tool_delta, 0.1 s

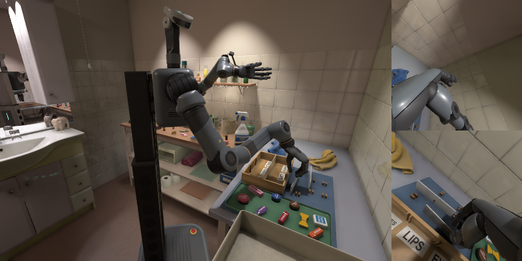R 467 454 738, -7 100 4, 87 8 -49, 12, tips 17 32 123, 25 61 125, 6 61 125, -14 61 121. L 367 -16 1000, 70 -14 -70, -71 -30 -64, 96, tips 17 13 122, 29 -106 123, 6 -107 125, -18 -107 121. Base. Camera 552, 0 32 95, 100 1 0

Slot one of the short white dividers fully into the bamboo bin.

R495508508502500500501t500500500i500501500m500500500r500501500 L500500499 B500500500
